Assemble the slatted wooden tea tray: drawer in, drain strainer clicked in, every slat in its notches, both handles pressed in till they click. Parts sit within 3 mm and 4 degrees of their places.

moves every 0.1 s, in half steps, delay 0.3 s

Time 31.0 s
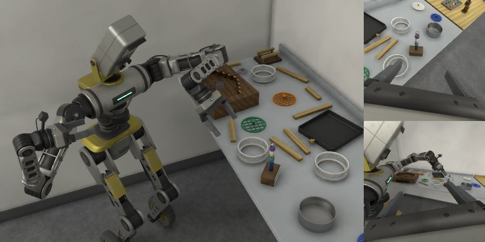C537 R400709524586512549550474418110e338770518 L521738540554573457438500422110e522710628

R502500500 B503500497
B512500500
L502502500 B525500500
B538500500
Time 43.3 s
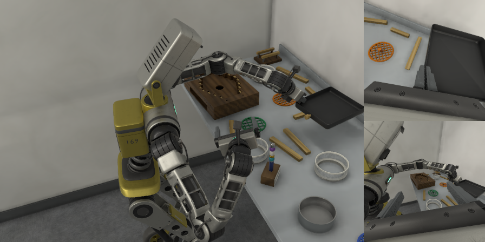C537 R528709513503512599597474500110e500770457 L606756609562572531545500410003e521719643

L418502560500526500500e427498609
L418502560498526498500
L417502558498526500500
L423500553498524500500
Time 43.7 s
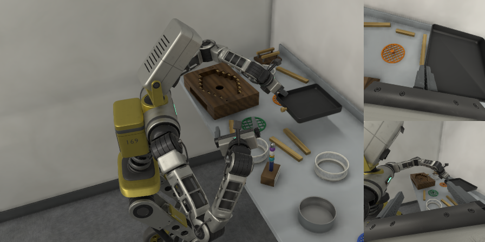C537 R528709513503512599597474500110e500770457 L587755623567572517524501403003e508718667

L432500548500522498500
L449502536500516498500
L463502525498512500500
L482500513
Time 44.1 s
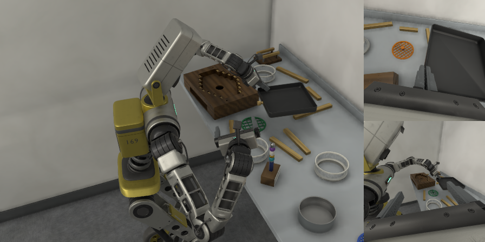C537 R528709513503512599597474500110e500770457 L571755634569572505506501400003e489721685

hold
hold
L500500500498500498500
hold
